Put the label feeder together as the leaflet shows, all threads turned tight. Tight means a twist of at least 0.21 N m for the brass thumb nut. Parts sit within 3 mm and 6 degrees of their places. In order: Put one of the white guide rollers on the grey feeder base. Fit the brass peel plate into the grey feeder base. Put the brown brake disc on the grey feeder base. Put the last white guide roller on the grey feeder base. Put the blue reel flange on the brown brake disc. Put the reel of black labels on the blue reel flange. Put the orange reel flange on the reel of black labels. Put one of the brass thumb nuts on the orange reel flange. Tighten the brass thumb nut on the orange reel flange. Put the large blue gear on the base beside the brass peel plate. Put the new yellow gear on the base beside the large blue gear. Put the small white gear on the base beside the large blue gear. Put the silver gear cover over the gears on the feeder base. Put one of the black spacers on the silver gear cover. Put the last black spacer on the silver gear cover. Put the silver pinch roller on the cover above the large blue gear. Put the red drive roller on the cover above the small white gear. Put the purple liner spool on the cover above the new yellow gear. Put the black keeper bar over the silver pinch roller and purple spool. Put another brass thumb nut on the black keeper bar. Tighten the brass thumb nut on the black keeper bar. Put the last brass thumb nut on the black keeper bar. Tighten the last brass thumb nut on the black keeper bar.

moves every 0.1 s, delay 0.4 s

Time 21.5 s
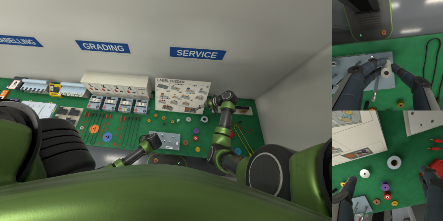C565 R583711344500600500596500471126t500425646i512574647m488574647e569652259 L472735290499600501405499531009t500514646i512489646m488486647e427649231

L499508498499500499500
L499507498
hold
hold
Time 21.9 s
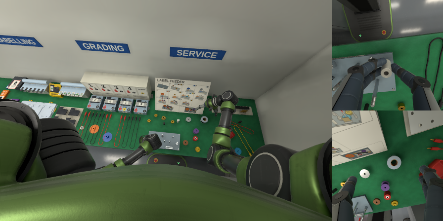C565 R583711344500600500596500471126t500425646i512574647m488574647e569652259 L472738290499600501405499532009t500514646i512489646m488486647e428649232

hold
hold
R516495502500507500500t500508500i500492500m500492500 L499499499t500495498i500503499m500506498
R533491504500513500500t500512500i500488500m500488500 L500498499t500499500i500501500m500501500
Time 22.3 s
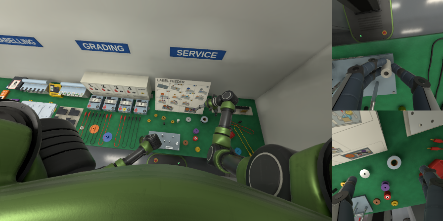C565 R583711344500600500596500471126t500425646i512574647m488574647e569652259 L472739290500600500405500532009t500514646i512489646m488486647e428649232

R548488507500519500500t500511500i500489500m500489500 L500497499t500502500i500498500m500499500
R553487507500522500500t500510499i500490499m500490499 L500494500t500503500i500497500m500498500
R555486508500523499500t500511500i500489500m500489500 L499480503t500504500i500496500m500496500
R556486508500523499500t500511500i500489500m500489500 L499464509t500507500i500491500m500493499
R556486508500523499500t500512500i500488500m500488500 L497454523501499500500i500491500
